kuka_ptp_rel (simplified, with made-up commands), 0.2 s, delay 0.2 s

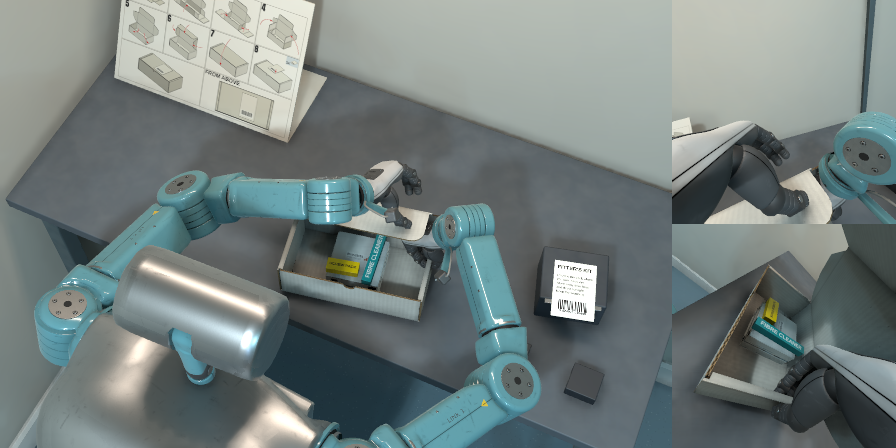R joints 79 27 -64 76 80 -74 -41, 590 -117 857, 7 -17 -98, 17 97 -16, 6, tips 10 33 123, 20 50 124, 4 59 125. L joints 86 3 -60 96 30 -96 94, 574 -79 1042, 20 -44 -88, -96 -26 -9, 50, tips 17 -15 125, 21 -80 125, 4 -80 125. Torso joints 233. Base. Camera -263 -436 2454, 45 27 -85, 50 -87 -1

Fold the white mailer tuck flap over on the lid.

R: GRIP(0.0)
L: PTP_REL {A1 0.00, A2 -0.07, A3 -0.02, A4 -0.15, A5 -0.03, A6 0.09, A7 -0.03}
L: GRIP(58.2)
L: SET_thumb({thumb_x -0.7, thumb_y 1.4, thumb_z 0.1})
